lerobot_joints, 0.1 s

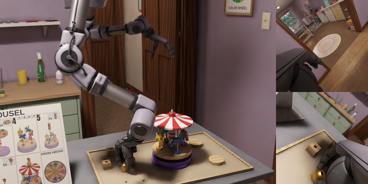R joints -20 22 80 53 -85 -134, 130 -354 31, 0 0 -100, -52 86 0, 22, tips 15 26 124, 22 64 125, 5 62 125, -11 40 61, -27 37 56. L joints -29 31 131 12 -59 25, 359 351 311, 7 0 -100, -100 -2 -7, 96, tips 15 12 123, 26 -105 124, 5 -106 125, -16 -106 122, -40 -102 103. Torso joints 736. Base. Camera 139 -1402 612, 4 96 -28, 100 -5 -2
{"right_j1.pos": -19.8, "right_j2.pos": 21.9, "right_j3.pos": 79.8, "right_j4.pos": 53.3, "right_j5.pos": -85.0, "right_j6.pos": -134.5, "right_grip.pos": 23, "right_thumb_x.pos": 15.0, "right_thumb_y.pos": 26.2, "right_thumb_z.pos": 124.0, "right_index_x.pos": 22.0, "right_index_y.pos": 64.1, "right_index_z.pos": 125.1, "right_middle_x.pos": 5.0, "right_middle_y.pos": 62.2, "right_middle_z.pos": 125.1, "right_ring_x.pos": -11.4, "right_ring_y.pos": 40.4, "right_ring_z.pos": 61.1, "right_little_x.pos": -27.1, "right_little_y.pos": 37.4, "right_little_z.pos": 56.0, "left_j1.pos": -28.5, "left_j2.pos": 31.2, "left_j3.pos": 131.2, "left_j4.pos": 11.6, "left_j5.pos": -59.4, "left_j6.pos": 24.5, "left_grip.pos": 100, "left_thumb_x.pos": 15.0, "left_thumb_y.pos": 12.0, "left_thumb_z.pos": 123.1, "left_index_x.pos": 25.9, "left_index_y.pos": -105.4, "left_index_z.pos": 124.4, "left_middle_x.pos": 5.0, "left_middle_y.pos": -106.2, "left_middle_z.pos": 125.3, "left_ring_x.pos": -16.1, "left_ring_y.pos": -106.3, "left_ring_z.pos": 121.7, "left_little_x.pos": -39.7, "left_little_y.pos": -102.0, "left_little_z.pos": 103.2, "t1.pos": 736.0, "forward.pos": 0.0, "left.pos": 0.0, "turn_left.pos": 0.0}

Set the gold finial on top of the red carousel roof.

{"right_j1.pos": -20.4, "right_j2.pos": 22.2, "right_j3.pos": 81.1, "right_j4.pos": 53.6, "right_j5.pos": -85.3, "right_j6.pos": -133.8, "right_grip.pos": 7, "right_thumb_x.pos": 16.0, "right_thumb_y.pos": 38.8, "right_thumb_z.pos": 120.8, "right_index_x.pos": 22.0, "right_index_y.pos": 57.9, "right_index_z.pos": 123.4, "right_middle_x.pos": 5.0, "right_middle_y.pos": 55.4, "right_middle_z.pos": 122.8, "right_ring_x.pos": -11.4, "right_ring_y.pos": 40.4, "right_ring_z.pos": 59.5, "right_little_x.pos": -27.0, "right_little_y.pos": 37.4, "right_little_z.pos": 54.5, "left_j1.pos": -28.5, "left_j2.pos": 31.2, "left_j3.pos": 131.2, "left_j4.pos": 11.6, "left_j5.pos": -59.4, "left_j6.pos": 24.5, "left_grip.pos": 100, "left_thumb_x.pos": 15.0, "left_thumb_y.pos": 11.9, "left_thumb_z.pos": 123.1, "left_index_x.pos": 25.9, "left_index_y.pos": -105.4, "left_index_z.pos": 124.4, "left_middle_x.pos": 5.0, "left_middle_y.pos": -106.2, "left_middle_z.pos": 125.3, "left_ring_x.pos": -16.1, "left_ring_y.pos": -106.3, "left_ring_z.pos": 121.7, "left_little_x.pos": -39.7, "left_little_y.pos": -102.0, "left_little_z.pos": 103.2, "t1.pos": 736.1, "forward.pos": 0.0, "left.pos": 0.0, "turn_left.pos": 0.0}
